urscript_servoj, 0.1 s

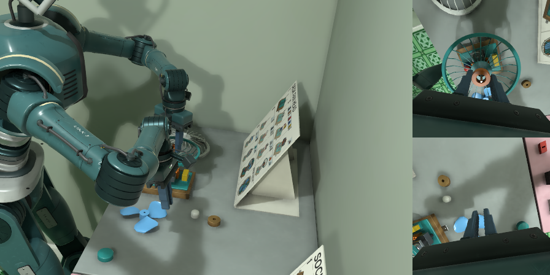R joints 74 48 -94 126 -118 86 -78, 373 -174 112, 16 -7 -98, -39 -92 0, 13. L joints 72 30 -82 109 -106 93 -58, 402 81 139, 0 0 -100, 70 -71 0, 39. Torso joints 444. Base. Camera 274 -1269 882, 15 87 -46, 99 -13 8
servoj([1.2970, 0.8421, -1.6444, 2.1908, -2.0573, 1.4926, -1.3541]) # right
rq_move(226) # right
servoj([1.2482, 0.5288, -1.4319, 1.8967, -1.8455, 1.6314, -1.0210]) # left
rq_move(166) # left
set_torso([0.444])
set_base([0.000, 0.000, 0.0000])

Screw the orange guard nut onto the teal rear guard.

servoj([1.2412, 0.5291, -1.4372, 1.8935, -1.8549, 1.6234, -1.0238]) # left
rq_move(189) # left
